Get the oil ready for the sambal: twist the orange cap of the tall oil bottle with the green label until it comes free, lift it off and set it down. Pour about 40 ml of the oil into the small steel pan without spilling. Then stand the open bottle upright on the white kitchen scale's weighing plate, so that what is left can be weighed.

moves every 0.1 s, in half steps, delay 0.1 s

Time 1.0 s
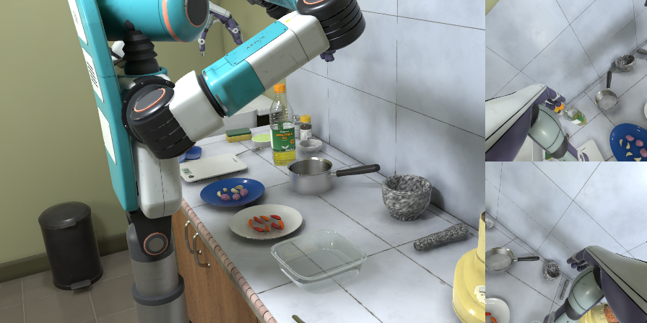C521 R532569596500600500593500536093t515490622i521603619m504605623r487605619l472601598e537531509 L480569673500600500407500464093t515510622i521397619m504395623r487394619l472398598e400579668

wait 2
Ri501500500r500493502l500498501
Ri502500500m501500500r500464501l501481507
Rm502500500r501442485l504457503
Rm502500500r503439464l509440482
Ri501500500r504462462l509452467
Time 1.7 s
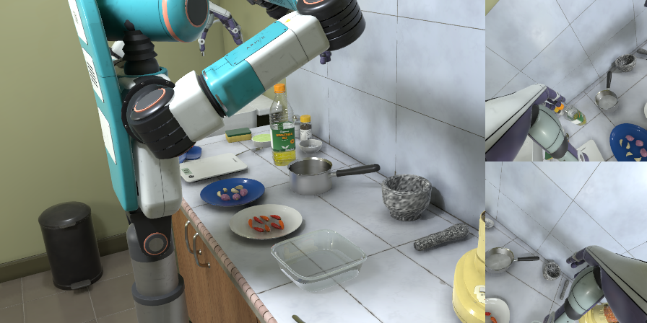C521 R532569596500600500593500536093t515490622i523603619m505605623r487570620l473581605e537531509 L480569673500600500407500464093t515510622i521397619m504395623r487394619l472398598e400579668

Rr503484472
Rr501496491l503493484
Rr500499497
Rr500499498l501499498 L499508506496496495500
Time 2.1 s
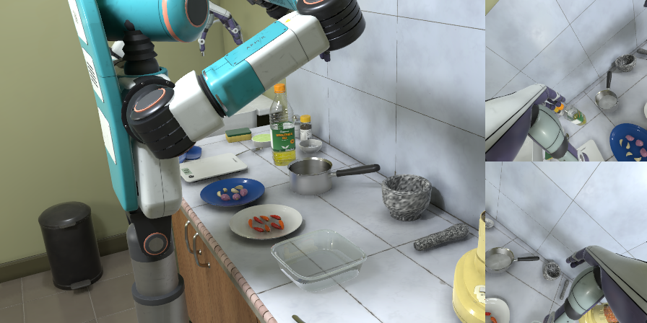C521 R532569596500600500593500536093t515490622i524603619m506605623r491532581l481533573e537531509 L480569673500600500407500464093t515510622i521397619m504395623r487394619l472398598e400579668

Rr500500496 L498524515492490486500
L496542526487482476500
R498498499r500500498 L497558536482476468500
L494568544478470463500
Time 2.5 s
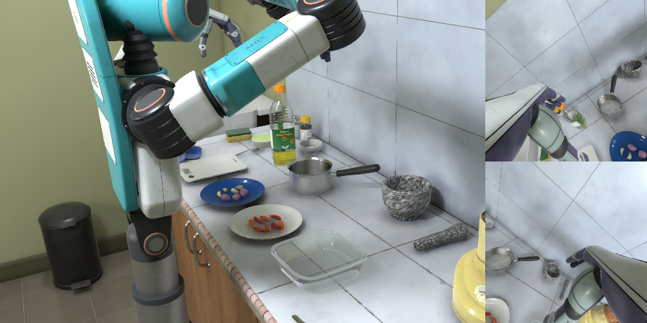C521 R532569596500600500593500536093t515490622i524603619m506605623r491532579l482532571e537531510 L480574676511599494410508456093t515510622i521397619m504395623r487394619l472398598e401591666

L493574545475468461500
L495578546474468458500
L495578546475466457500
L495578546476466459500
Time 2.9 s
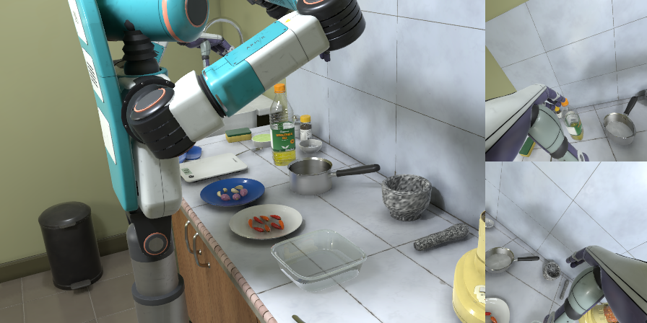C521 R532569596500600500593500536093t515490622i524603619m506605623r491532579l482532571e537531509 L480590686543589483428522434093t515510622i521397619m504395623r487394619l472398598e404621652

L496578545476468459500
L496578545477468458500
L496580545474466458500
L497580543474466458500
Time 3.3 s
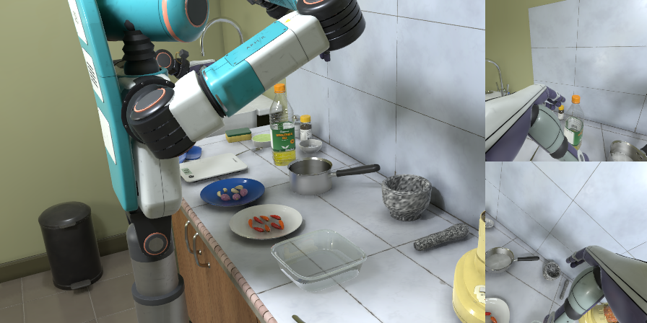C521 R532569596500600500593500536093t515490622i524603619m506605623r491532579l482532571e537531509 L480607697574566483456527414093t515510622i521397619m504395623r487394619l472398598e411641632

L497578543477466458500
L502580543477466458500
L509584546474468458500
L530588542476470462500
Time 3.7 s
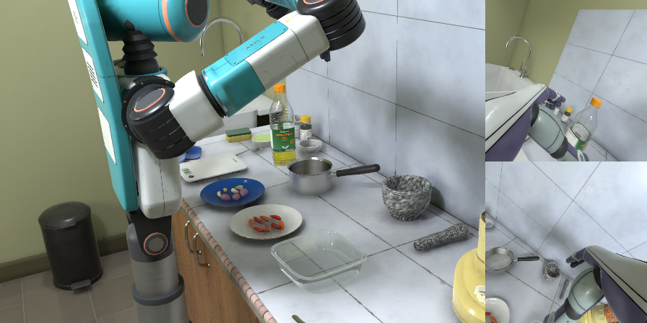C521 R532569596500600500593500536093t515490622i524603619m506605623r491532579l482532571e537531509 L480624707593535495488518402093t515510622i521397619m504395623r487394619l472398598e424651614

L555590536481474470500
L573580526489484479500
L578564518495492490500
L566544510
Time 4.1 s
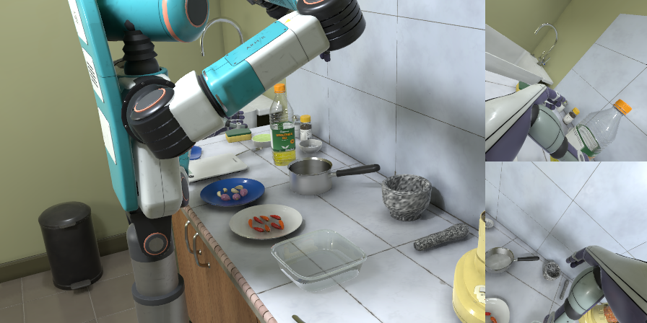C521 R532569596500600500593500536093t515490622i524603619m506605623r491532579l482532571e537531509 L491642715599512508508504400093t515510622i521397619m504395623r487394619l472398598e439652607

L548526506e533492504
L527514502
hold
hold
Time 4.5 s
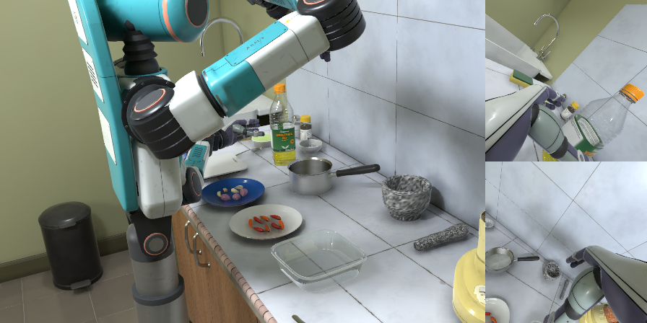C521 R532569596500600500593500536093t515490622i524603619m506605623r491532579l482532571e537531509 L502650717599511510509503400093t515510622i521397619m504395623r487394619l472398598e446651607

hold
hold
L520500503
L537500504
L551498505
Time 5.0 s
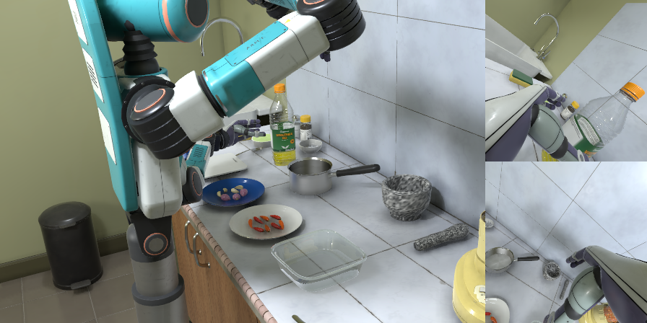C521 R532569596500600500593500536093t515490622i524603619m506605623r491532579l482532571e537531509 L504650717599511510509503400093t515510622i521397619m504395623r487394619l472398598e447650608

L555498506
L556500504
L553500505
L545498504
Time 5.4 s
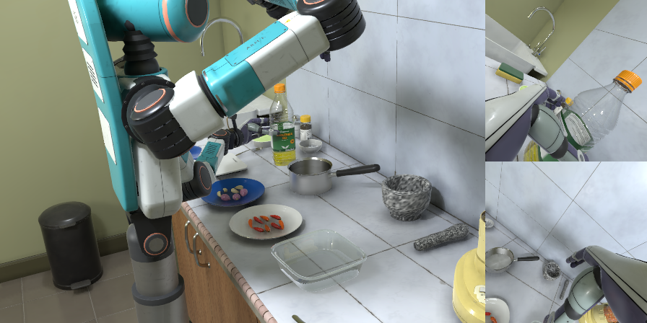C521 R532569596500600500593500536093t515490622i524603619m506605623r491532579l482532571e537531509 L516650719599511509509503400093t515510622i521397619m504395623r487394619l472398598e453648610

L534498502
L518500502
hold
hold
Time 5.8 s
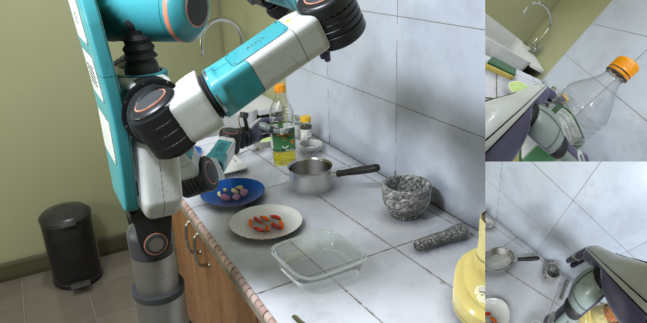C521 R532569596500600500593500536093t515490622i524603619m506605623r491532579l482532571e537531509 L524650719599511510509503400093t515510622i521396619m504395623r487394619l472398598e457646612

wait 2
Lt501493500i500507502m500507500r500502499
Lt503479500i500519504m500521500r499506501
Lt504468501i500526504m500526501r499523504
Lt505455498i500498499m499519502r498528503
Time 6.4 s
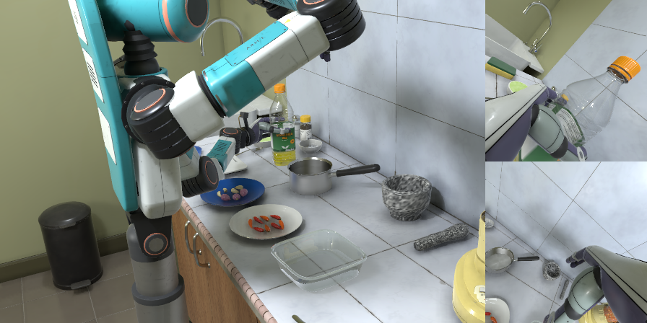C521 R532569596500600500593500536093t515490622i524603619m506605623r491532579l482532571e537531509 L524650719599511510509503400077t517500622i521407622m504409623r487399620l472398598e457646612

Lt507442491i500507501m500526495r499528501
Lt507439484i500522501m501527494r501527497
Lt503439480i500525502m502528494r502527497
Lt499439480i501522502m502525495r502527496
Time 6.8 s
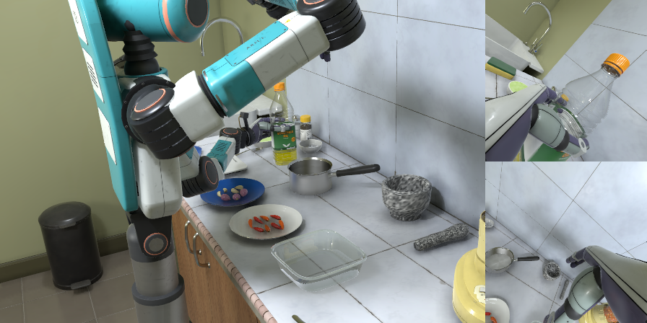C521 R532569596500600500593500536093t515490622i524603619m506605623r491532579l482532571e537531509 L524650719599511510509503400068t525494625i521408622m503414624r484416623l471399598e457646612

Lt497438479i501519501r502527496
Lt497439480m502523495r502527496
Lt496439480
hold
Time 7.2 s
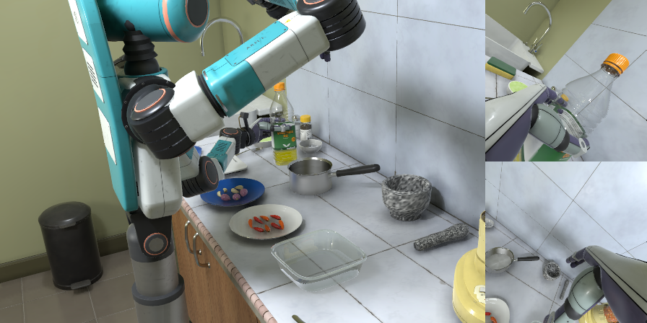C521 R532569596500600500593500536093t515490622i524603619m506605623r491532579l482532571e537531509 L524650719599511510509503400067t525494625i521409622m503414624r483418623l471399599e457646612

hold
hold
L498496499
hold
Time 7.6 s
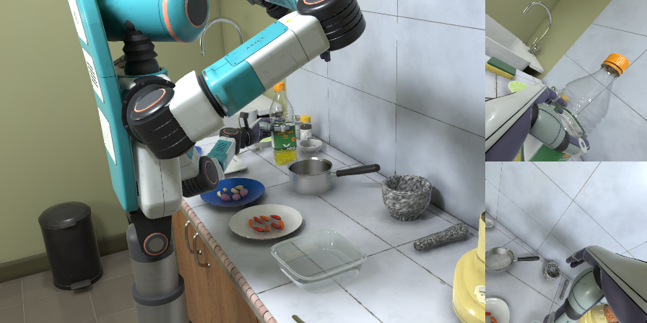C521 R532569596500600500593500536093t515490622i524603619m506605623r491532579l482532571e537531509 L524650719599511510509503400067t524494625i520409622m503414624r483418623l471399599e457646612

hold
hold
Le489502503
Le458510512
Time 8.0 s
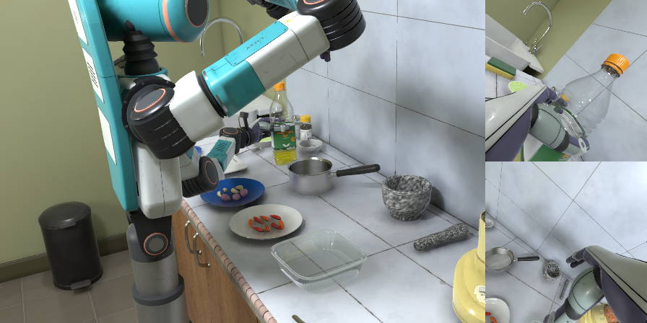C521 R532569596500600500593500536093t515490622i524603619m506605623r491532579l482532571e537531509 L524650719599511510509503400067t524494625i520409622m503414624r483418623l471399599e457646612

L497498501e433514525
Le426512529
Le428506533
Le431498535
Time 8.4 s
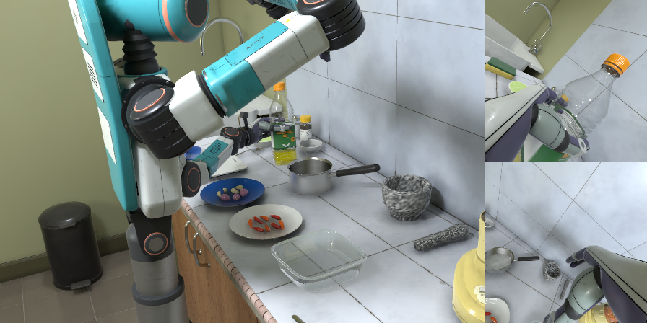C521 R532569596500600500593500536093t515490622i524603619m506605623r491532579l482532571e537531509 L524650720599511510509503400067t524494625i520409622m503414624r483418623l471399599e445648616

Le438492537
Le445488536
Le456488534
Le466488528
